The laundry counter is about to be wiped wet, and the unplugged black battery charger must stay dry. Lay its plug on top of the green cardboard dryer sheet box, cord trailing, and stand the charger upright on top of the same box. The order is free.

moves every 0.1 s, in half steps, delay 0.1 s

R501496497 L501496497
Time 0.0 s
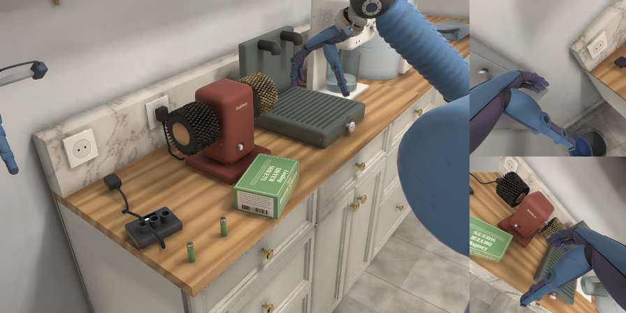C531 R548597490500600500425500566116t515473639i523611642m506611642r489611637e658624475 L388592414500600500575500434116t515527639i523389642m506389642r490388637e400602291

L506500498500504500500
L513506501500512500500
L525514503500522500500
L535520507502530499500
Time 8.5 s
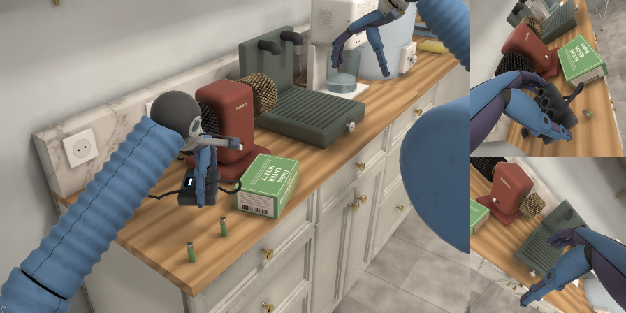C531 R578595513500600500425500566116t515473639i523611642m506611642r489612637e679624464 L481629438501600500496500400105t515515642i523395642m506395642r489395637e414628325

L556494525501462502500
L559494532501462502500
L561494542503462501500
L560496551502464499500e551458576
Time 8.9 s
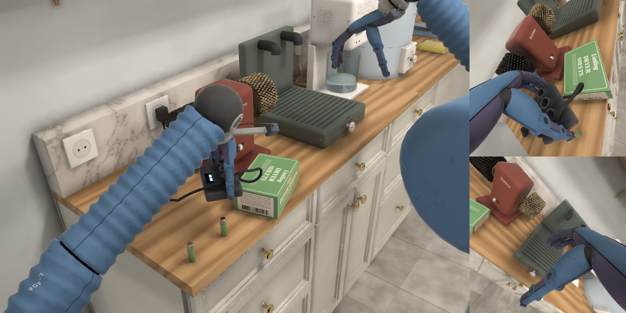C531 R578595513500600500425500566116t515473639i523611642m506611642r489612637e679624464 L493629445500600500524500403105t515515642i523395642m506395642r489395637e422624339

L560498557500464500500e553434576
L561498559500462500500e560422577
L561498559501462502500e565414573
L559498560501462502500e569404567
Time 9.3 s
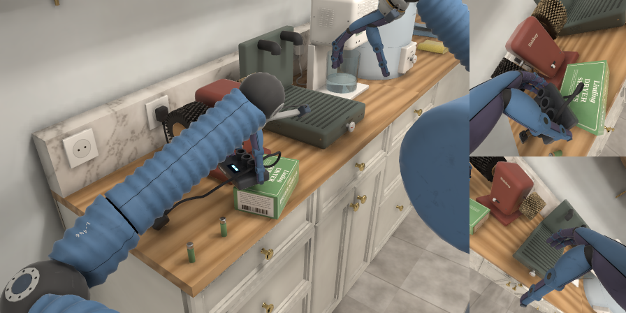C531 R578595513500600500425500566116t515473639i523611642m506611642r489612637e679623464 L505630458501600500550499413105t515515642i523395642m506395642r489395637e434608354

L557496559501462502500e576402564
L553498556502462499500e584410563
L545502551502468499500e580420552
L536506546503474501500e576428542
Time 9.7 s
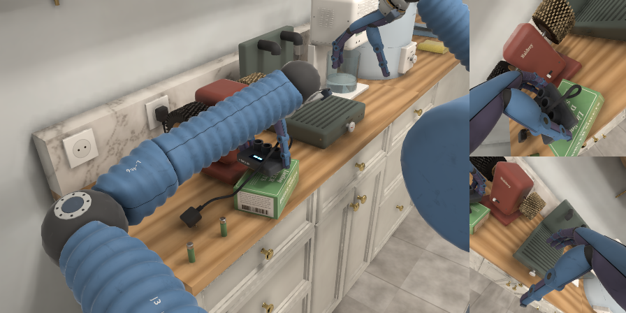C531 R578595513500600500425500566116t515473639i523611642m506611642r489612637e679623464 L517631471500600500572499430105t515515642i523395642m506395642r489395637e449588365

L526510537501484502500e565456536
L519512529500492500500e546490528
L509512516e528510521
hold
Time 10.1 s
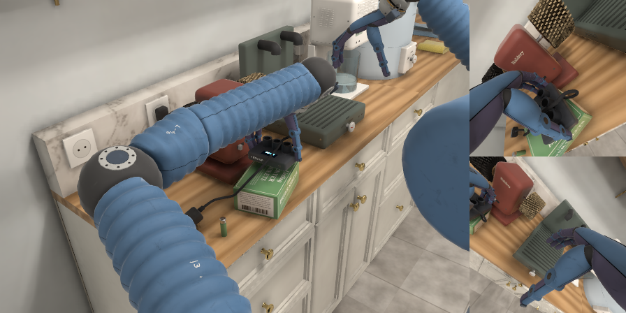C531 R578595513500600500425500566116t515473639i523611642m506611642r489612637e679623464 L522635479500600499579499438105t515515642i523395642m506395642r489395637e458583370

L499494498503500501500
R500494496
hold
L501494497
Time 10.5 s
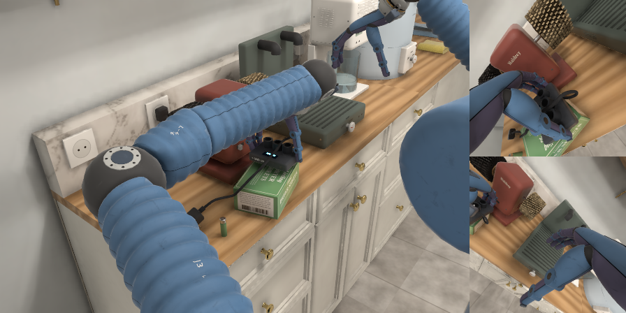C531 R578595513500600500425500566116t515473639i523611642m506611642r489612637e679623464 L522634479500600500579500438105t515515642i523395642m506395642r489395637e457582370

R498494496
R498490496
hold
R500494496 L501494497
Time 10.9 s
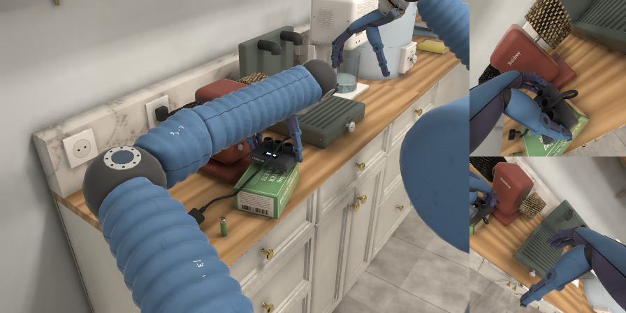C531 R578594513500600500425500566116t515473639i523611642m506611642r489612637e680622464 L522634479500600500579500438105t515515642i523395642m506395642r489395637e457582370

L501494497
hold
hold
hold
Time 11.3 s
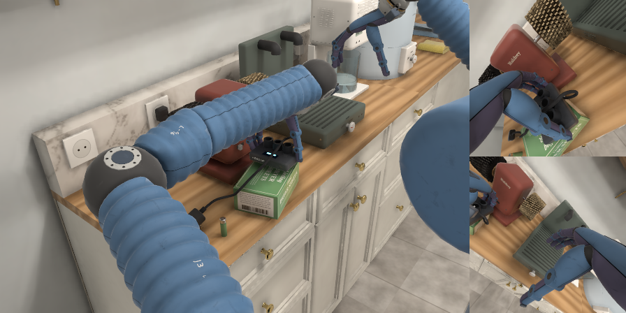C531 R578594513500600500425500566116t515473639i523611642m506611642r489612637e680622464 L522634479500600500579500438105t515515642i523395642m506395642r489395637e458582370

hold
hold
hold
L500502496
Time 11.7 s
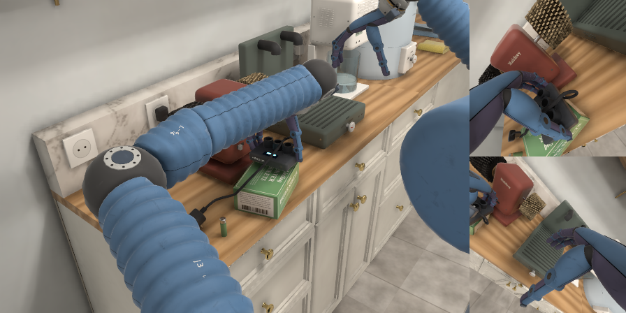C531 R578594512500600500425500566116t515473639i523611642m506611642r489612637e680622464 L522634479500600500579500438105t515515642i523395642m506395642r489395637e458582370

L501510491
L501512493
L500506496
L501500497
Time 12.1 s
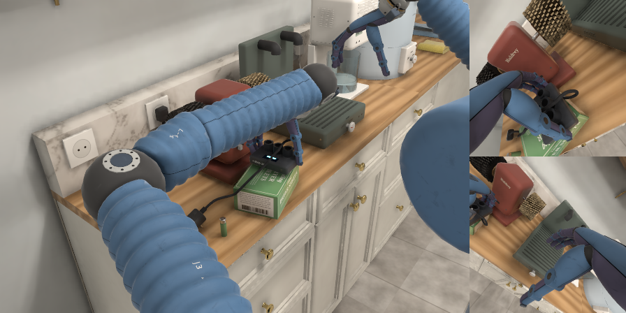C531 R578594513500600500425500566116t515473639i523611642m506611642r489612637e680622464 L522637478500600500579500438105t515515642i523395642m506395642r489395637e457584370

hold
hold
L500498496500500500500t500486502i500511501m500507500r500502500
Lt500501500i500501500m500501500r500501500
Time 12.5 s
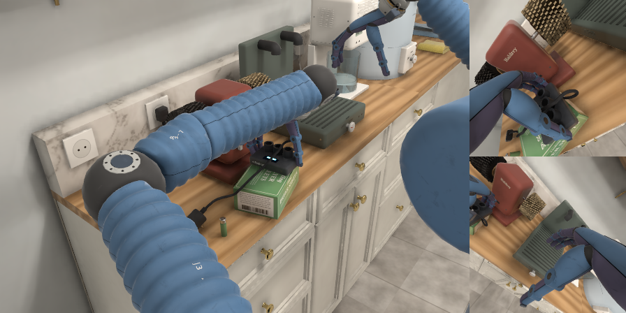C531 R578594512500600500425500566116t515473639i523611642m506611642r489612637e680622464 L523637478500600500579500438107t515516642i523394642m506394642r489394637e457584370

Li500499500m500499500r500499500
Lt500501500
Li500499500m500499500r500499500
Lt500500501i500499500m500499500r500498500
Lt500503499i500496500m500495500r500495500
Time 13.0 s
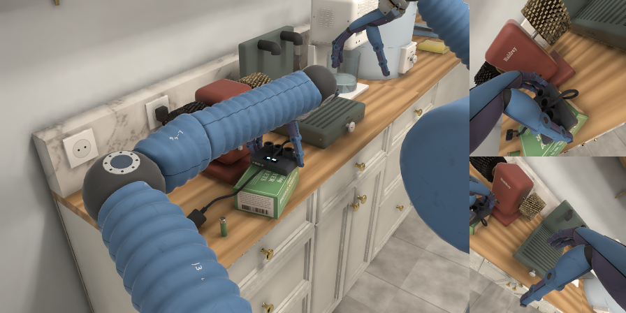C531 R578594512500600500425500566116t515473639i523611642m506611642r489612637e680622464 L522637478500600500579500438111t515519641i523393642m506393642r489393637e457584370

Lt500507498i500496500r500496500
L499496498t500507497i500498500m500497500
Lt500504499i500501501m500501500
hold
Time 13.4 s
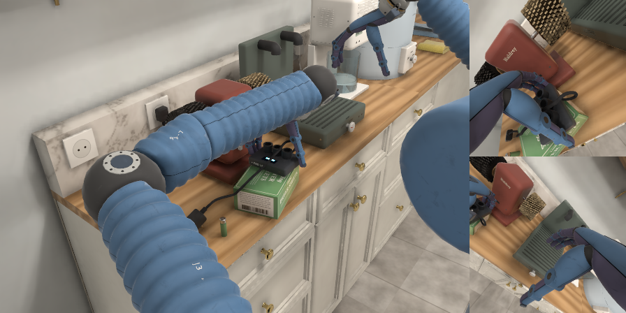C531 R578594513500600500425500566116t515473639i523611642m506611642r489612637e680622464 L522637478500600500579500438116t515525639i523389642m506389642r489389637e457584370

Li500501500
hold
hold
hold
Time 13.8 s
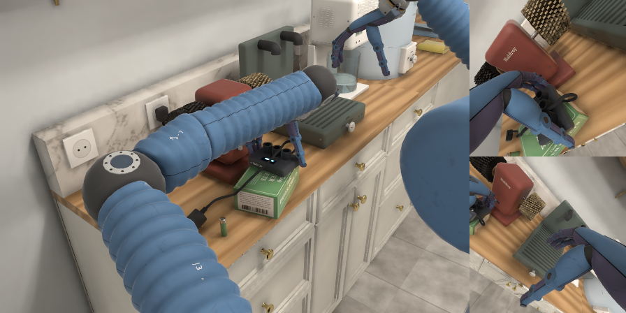C531 R578594513500600500425500566116t515473639i523611642m506611642r489612637e680622464 L522637478500600500579500438116t515525639i523391642m506390642r489389637e457584370

hold
hold
hold
L501478497t500501500
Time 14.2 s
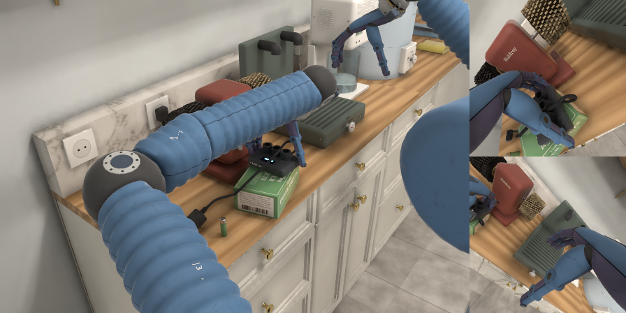C531 R578594513500600500425500566116t515473639i523611642m506611642r489612637e680622464 L522637478500600500579500438116t515525639i523390642m506390642r489389637e457584370

L501456497t500502499i500499500m500499500r500499500
L502438495e518460501
L499430492t500496501i500503500m500502500r500503500e515432489
L486422476503502497500t500493503i500507500m500506500r500507500e495436478
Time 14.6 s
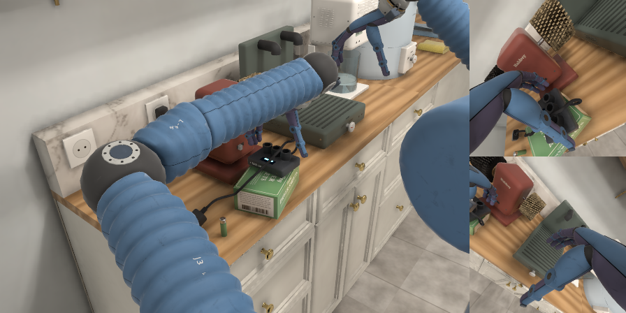C531 R578594513500600500425500566116t515473639i523611642m506611642r489612637e680622464 L522624478500600501579500438116t515525639i523392642m506391642r489391637e458575369

L467428457506504493500t500490503i500510500m500509500r500510500e459462458
L445452436509508490500t500489501i500510500m500510500r500510500e427492444
R497494497 L431476427513510488500t500491503i500510500m500511500r500510500e405512427
L425492423512510487500t500488500i500510500m500511500r500511500
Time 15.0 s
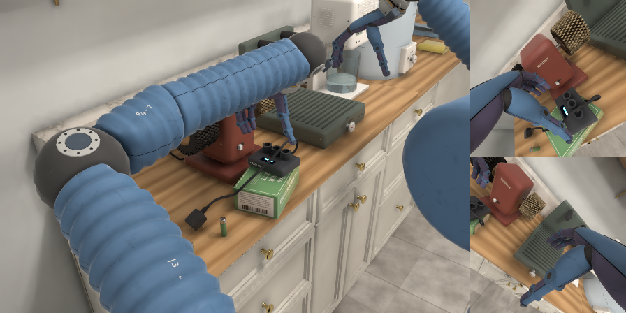C531 R577594512500600500425500566116t515473639i523611642m506611642r489612637e680622464 L511616465507599508575500434093t515512643i523405642m506404642r489404637e443570355

L423500424512510487500t500488500i500511500m500511500r500511500
L424504425511510489500t500489498i500511500m500511500r500511500e410540412
L421510429511510489500t500495499i500511500m500511500r500511500e417542409
L419512434509510490500i500511500m500511500r500511500e422548405
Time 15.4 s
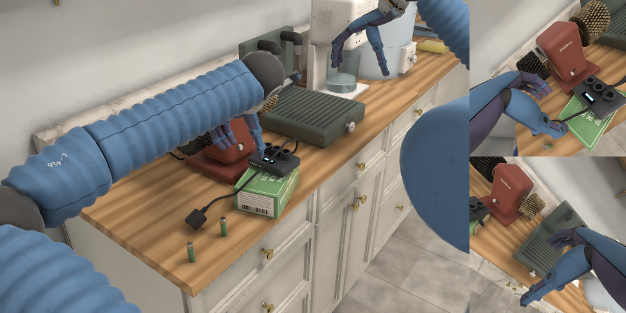C531 R578594513500600500425500566116t515473639i523611642m506611642r489612637e679622464 L497617452515598515570500429070t515502645i523417642m506416642r489416637e422578334

L417520435508508488500t500498498i500505500m500505500r500505500e428556404
R501494497 L417520439509508490500t500495498i500504500m500505500r500504500e436554403
L415528442509508490500t500496500m500502500e446558405
L417530446509508490500t500495501e451556401
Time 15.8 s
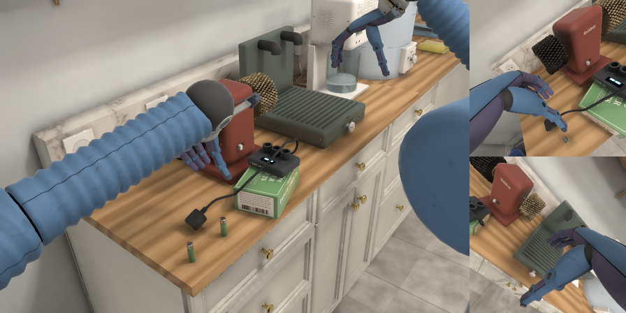C531 R578594512500600500425500566116t515473639i523611642m506611642r489612637e679623464 L477624439525595521565499424058t515497643i523424642m506424642r489423637e408589312

L420532447509508490500t500499500i500500501
L435550458508508492500t500494501i500504499m500502499
L454556472508506492500t500499500i501500500m500501500
L480550489506504493500t500497501i500501500
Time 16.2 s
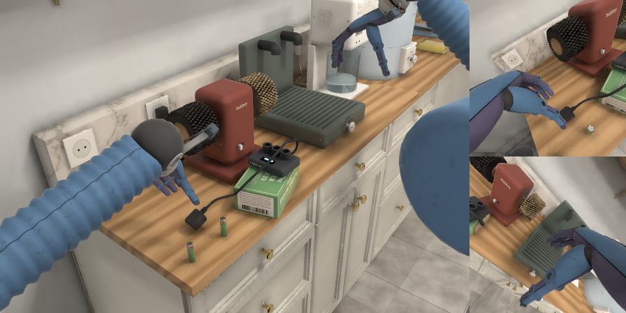C531 R578594512500600500425500566116t515473639i523611642m506611642r489612637e679623464 L465634431531592525561500421053t515494644i523426642m506425642r489423637e400602294

L497534499i500498501m500499501
L504516500t500499500m500499500
Li500499500
hold
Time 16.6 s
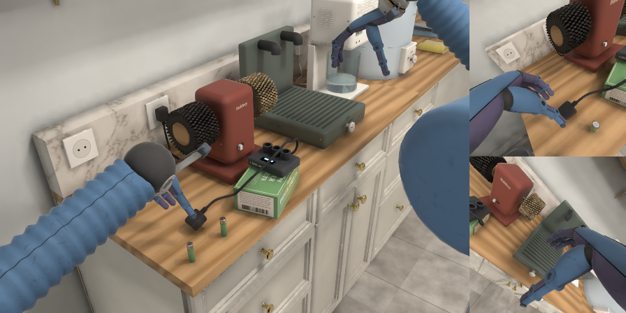C531 R578594513500600500425500566116t515473639i523611642m506611642r489612637e679623464 L466638432532591525561500421054t515493644i523424643m506424642r489423637e400606293

hold
R500496496 L511514500502498499500e503506512
L520530502502496499500
L524538505501494497500
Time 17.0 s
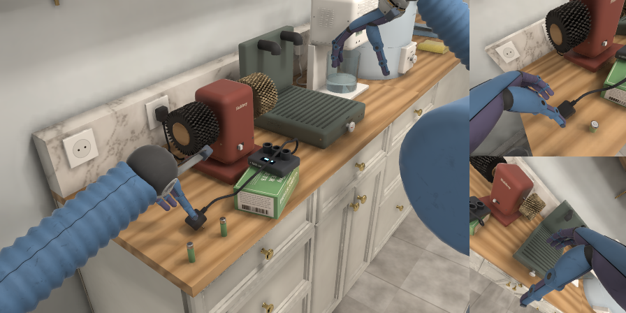C531 R578594512500600500425500566116t515473639i523611642m506611642r489612637e679623464 L468643432532591526562500422054t515493644i523424642m506424642r489423637e400607294

L518534506
L513530505
L510524504
L505512502
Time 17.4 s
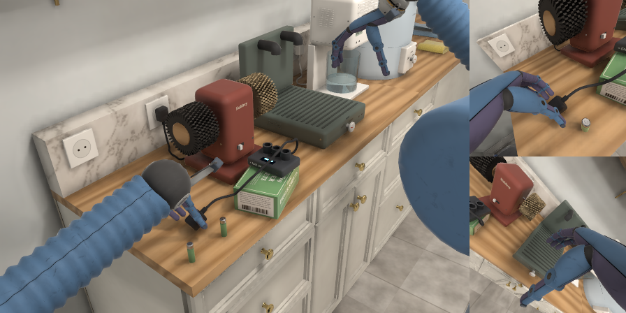C531 R578594512500600500425500566116t515473639i523611642m506611642r489612637e679623464 L471649434533591527563500423054t515493644i523424642m506424642r489423637e401612297

L502502499
hold
Lt500498500i500502500m500502500r500501500
Lt500495500i500506500m500505500r500505500
Lt500492501i500509500m500508500r500508500
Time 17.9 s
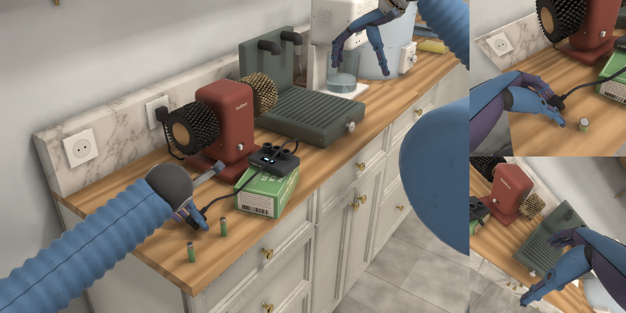C531 R578594512500600500425500566116t515473639i523611642m506611642r489612637e679623464 L471649434533591527563500423049t515491644i523426642m506426642r489425637e401612297

Lt500490501i500511500m500510500r500510500
Lt500489500i500511500m500511500r500511500
Lt500499500i500501499m500499500r500506500
Lt500494501i499503498m500499499
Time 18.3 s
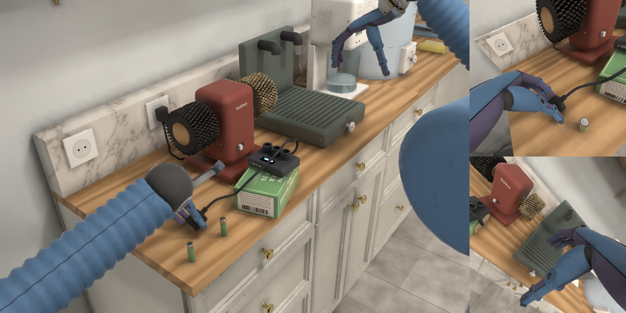C531 R578594512500600500425500566116t515473639i523611642m506611642r489612637e679623464 L471649434533591527563500423039t515486644i524432643m506431643r489437637e401612297

L501498497t500489501i498506497m500502498r500499500
Lt501486501i499509497m500504498
hold
Li499510497m500505498r500501500
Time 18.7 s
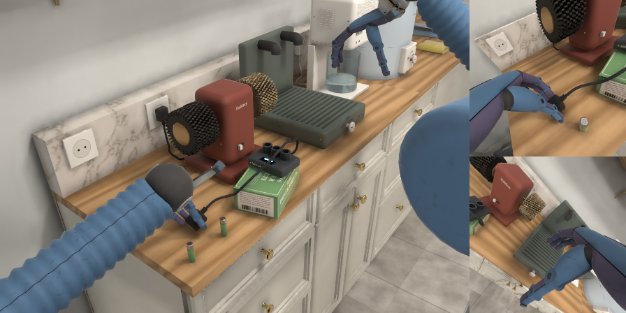C531 R578594512500600500425500566116t515473639i523611642m506611642r489612637e679623464 L471649434533591527563500423037t515484645i523432642m506431642r489436637e401612297

hold
Lr500502500
hold
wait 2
L499498498
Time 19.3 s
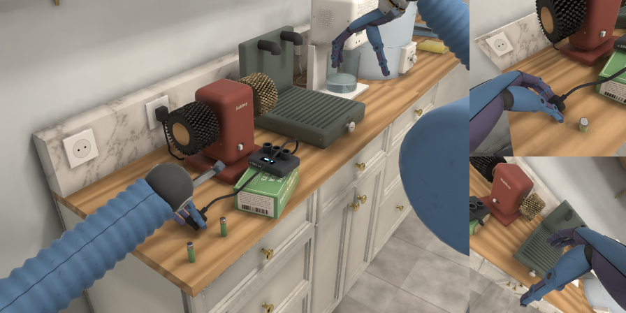C531 R578594512500600500425500566116t515473639i523611642m506611642r489612637e679623464 L471649434533591527563500423037t515484645i523432642m506431642r489438637e401613297

hold
hold
hold
L504476498500502504500e503480512
L507452501497506508500e507460521
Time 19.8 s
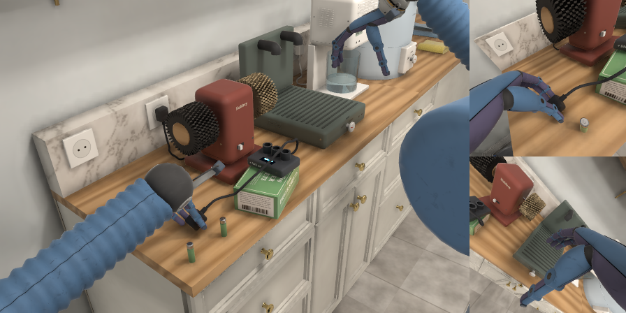C531 R578594512500600500425500566116t515473639i523611642m506611642r489612637e679623464 L471649434532591527563500423037t515484645i523432642m506431642r489438637e401611298

L516426508496512512500e512442534
L525418513493514516500e517434547
L531428518493516520500e519438553
L534442520492520523500e526438558
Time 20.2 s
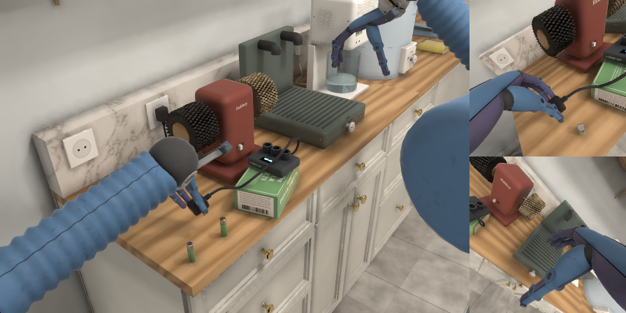C531 R578594512500600500425500566116t515473639i523611642m506611642r489612637e679623464 L475634437524595520555504417036t515484645i523433642m506432642r489438637e404598305

L537456522491522525500
L542462524491522525500
L546472527491522525500
L549476530491522525500
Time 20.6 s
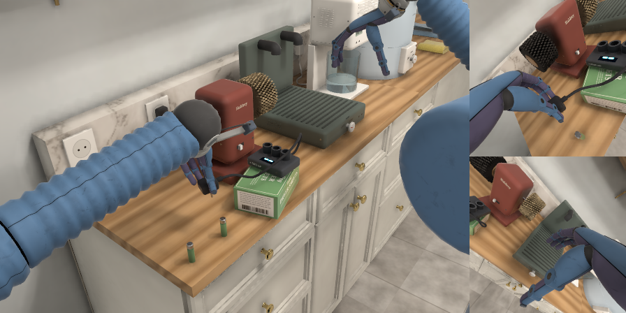C531 R578594512500600500425500566116t515473639i523611642m506611642r489612637e679623464 L483627442508599510540506408036t515484645i523433642m506432642r489438637e410586318

L549478530491522525500
L551484529490522524500e549454566
L553490528490520524500e552460567
L555494527492520523500e553466567
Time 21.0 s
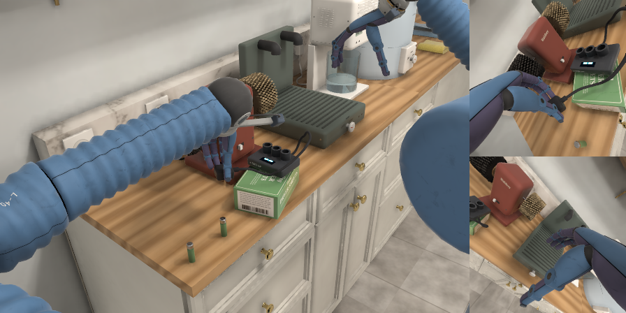C531 R578594512500600500425500566116t515473639i523611642m506611642r489612637e679623464 L493624449491600503524505403036t515484645i523433642m506432642r489438637e420576331

L555500527492520523500e553476565
L552500526492518523500
L543510519493516520500
L532514515495514515500
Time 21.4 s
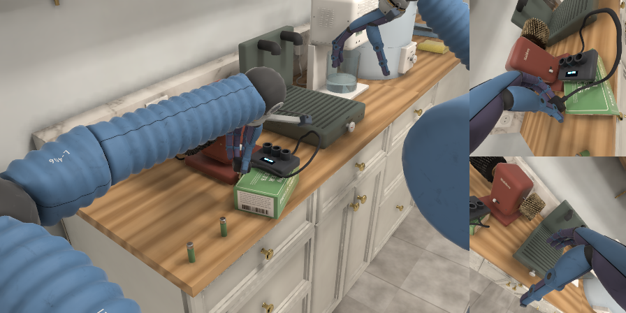C531 R578594513500600500425500566116t515473639i523611642m506611642r489612637e679623464 L502626455475597499510501401036t515484645i523433642m506432642r489438637e430571342

L521520509498510510500
L513524505
L507516501501502502500i499508498
hold
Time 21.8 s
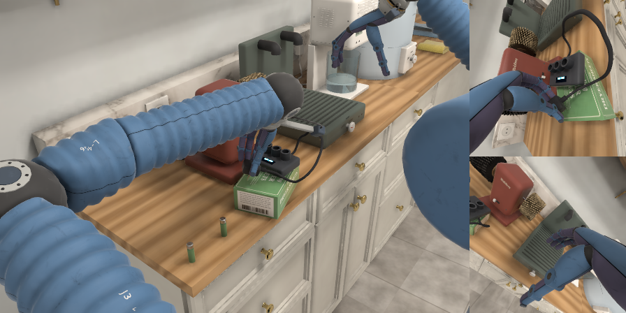C531 R578594512500600500425500566116t515473639i523611642m506611642r489612637e679623464 L505630457470596498506500400036t515484645i523433642m506432642r489438637e433573346

hold
L501496497500500500500
hold
L501502497
L499506498
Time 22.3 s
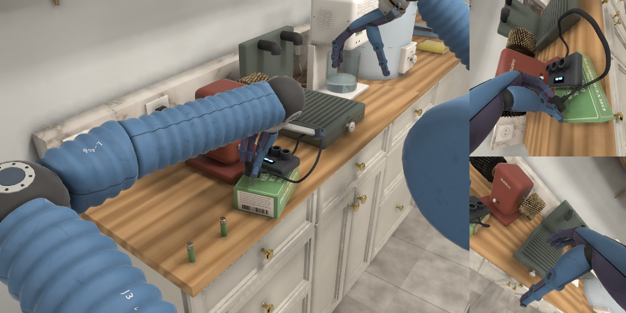C531 R578594512500600500425500566116t515473639i523611642m506611642r489612637e679623464 L505631457470595499505500400036t515484645i523433642m506432642r489438637e433573346

L499506498
L500504496
L500502496
hold
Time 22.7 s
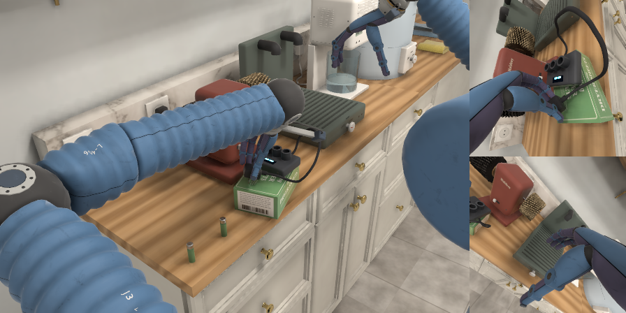C531 R578594512500600500425500566116t515473639i523611642m506611642r489612637e679623464 L506632457470595499505500400036t514484645i523433642m506432642r489438637e433574347

hold
hold
Lt502492501i500505499m500503500
Lt500498500i500501500m500501500
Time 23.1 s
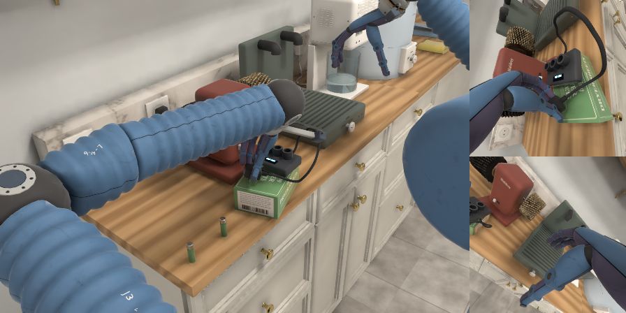C531 R578594512500600500425500566116t515473639i523611642m506611642r489612637e679623464 L506632457470595499505500400036t514484645i523433642m506432642r489438637e433574347

Lt500501500i500499500m500499500
Lr500499500
Lt500501500i500499500m500499500r500498500
Li500499500m500499500
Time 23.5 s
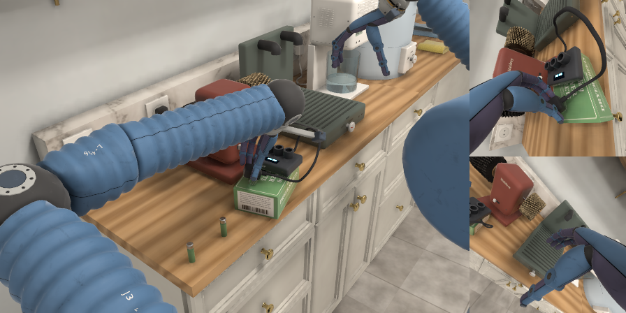C531 R578594512500600500425500566116t515473639i523611642m506611642r489612637e679623464 L505632457470595499505500400040t514486644i523431642m506430642r489437637e433574347

Lt501503500i500496500m500496500r500495500
Lt501504500r500494500
Lt501504500r500494500
Lt500501500
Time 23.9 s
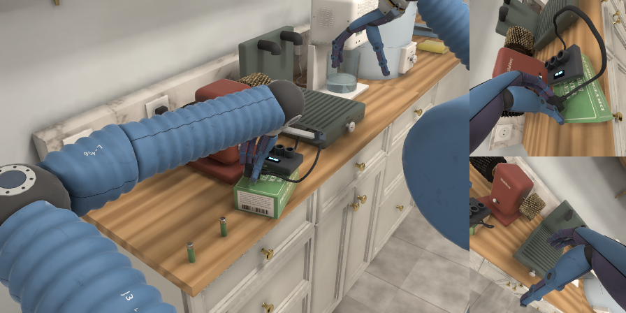C531 R578594512500600500425500566116t515473639i523611642m506611642r489612637e679623464 L505633457470595498505500400048t515490644i523428642m506427642r489432637e433574347

L500492496m500501500
L501476491r500501500e508488503
L500458485r500501500e508478499
L501448480t500501500i500499500r500498500e503474492
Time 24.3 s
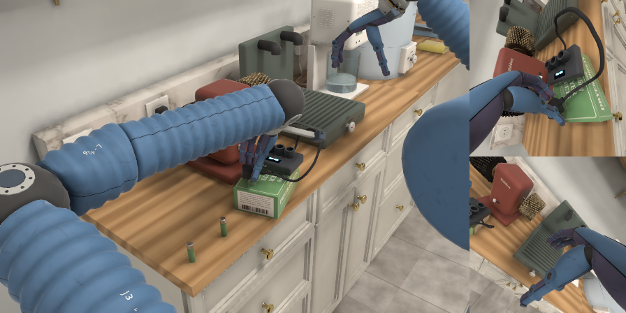C531 R578594512500600500425500566116t515473639i523611642m506611642r489612637e679623464 L505630456470595498505500400047t515490644i523427642m506427642r489431637e433571345

L493444477501498497500t500503499i500497500m500497500r500493500
L472442468501490493500t500507499i500494500m500494500r500490500
L451444460503482486500t500509499i500491500m500490500r501489500
L434436451505478481500t500511498i500490500m500489500r501489500
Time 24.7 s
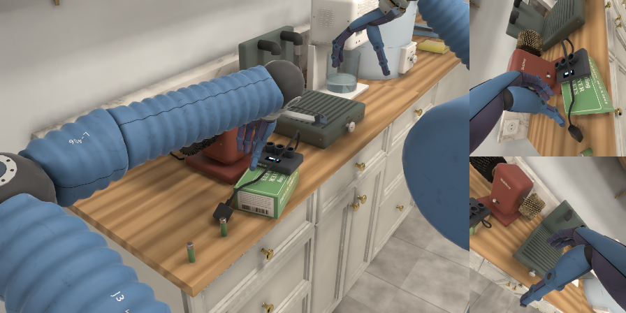C531 R578594512500600500425500566116t515473639i523611642m506611642r489612637e679623464 L502619451473596498510501401056t515494644i523423642m506423642r489423637e428567338

L426432446504476479500t500511498i500489500m500489500r500489500e455496432
L426432446504474479500t500511499i500489500m500489500r500489500e458492429
L436440451503478481500t500510501i500489500m500489500r500489500
L452456463504484488500t500511500i500489500m500489500r500489500
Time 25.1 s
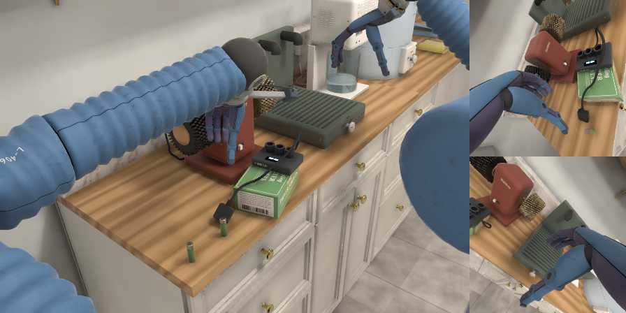C531 R578594512500600500425500566116t515473639i523611642m506611642r489612637e679623464 L486605439491600499529501404086t515509643i523407642m506407642r490407637e418566322

L471470477501490493500t500514498i500489500m500489500r500489500
L487486490t501512497i500489500m500489500r500489500
L496494495499498498500t501511497i500489500m500489500r500489500
Lr500492500
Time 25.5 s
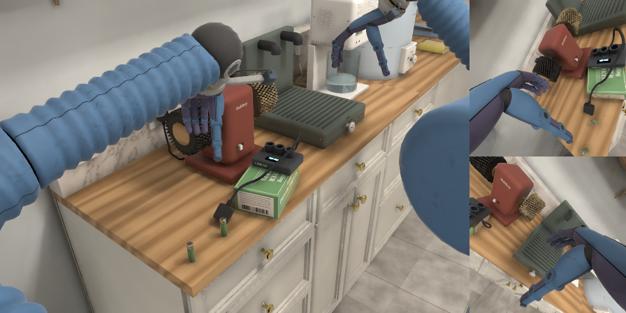C531 R578594513500600500425500566116t515473639i523611642m506611642r489612637e679623464 L482602436494600499534501406115t515523640i523393643m506393642r489393638e416566318

L500496496
hold
Lt500501500
hold
hold
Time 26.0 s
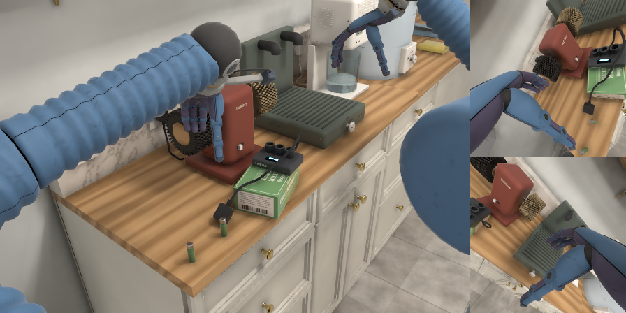C531 R578594512500600500425500566116t515473639i523611642m506611642r489612637e679623464 L482601436494600499534501406116t515527639i523389643m506389642r489388638e416566318

hold
R495500487501506502500t500503501i500497500m500497500r500497500 L500504494504496498500t500494503i500503500m500503500r500503500
R491504478500514506500t500506502i500493500m500493500r500493500 L501514491506490498500t500490503i500507500m500507500r500507500
R484510466499522509500t500509502i500490500m500490500r500490500 L500520489507488495500t500488502i500510500m500510500r500510500
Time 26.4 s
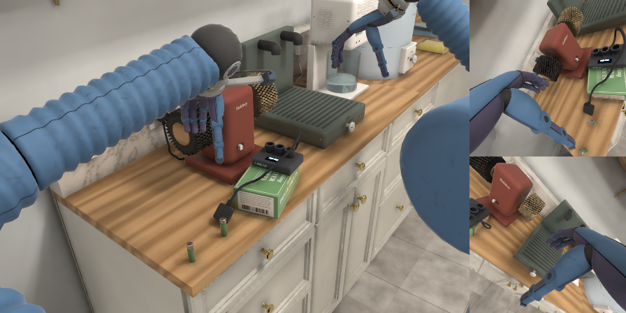C531 R577595511498600500428499569116t515476640i523607642m506608642r490608637e679625464 L482603436495600501537502407114t515522641i523393643m506392642r489392638e415567317

R480514456498530512500t500507502i500494500m500495500r500494500 L502520490508486492500t500491501i500510500m500511500r500511500
R476516452498534512500t500523505i499486501m500491500r500496500 L502522488508486492500t499494502i500510500m500511500r500511500e495512498
R475518450499534513500t500501500i500499500m500498500e503522492 L500522489508486494500t499491500i500510500m500511500r500511500e495512498
R476518447497534514500t500510501i500495500m500497500e519506488 L500520489508486494500t500491500i500511500m500511500r500511500
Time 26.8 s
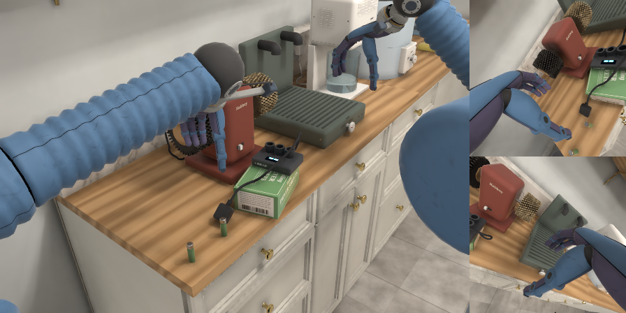C531 R571599502489599500446494584088t515493644i522595643m506598642r490601637e678632464 L483608435500600506546505411090t515511643i523406643m506407642r490406637e414569315

R476520447497534514500t500490497i501505499m500502500 L502522488508486494500t500491500i500511500m500511500r500511500
R474518448497534514500 L502522490507486495500t500494500i500511500m500511500r500511500
R475516450499534513500 L501520491507486495500i500511500m500510500r500511500
R477518449498536512500e517470493 L502522490508486494500i500505500m500505500r500505500
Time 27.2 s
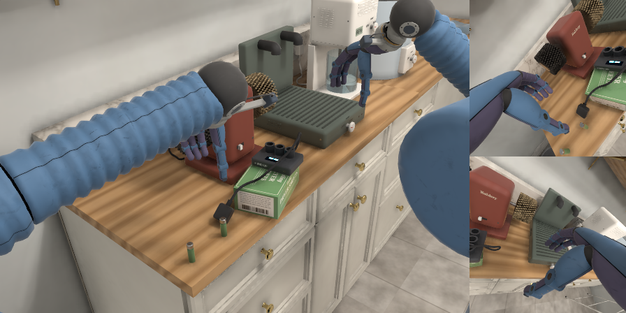C531 R565604491479598503470491595100t515484641i523599642m506600642r490601637e679632463 L483614433503599511555508417069t514504644i523420643m506420642r490420638e412573314

R474520448497536514500e530452490 L502522488508486494500t500494499i500504500m500504500r500504500
R473516446497534514500e526446494 L502518488508486494500r500501500
R474520448497534514500 L501524491508486492500t500495501
R475516454499534513500 L500520496508486492500
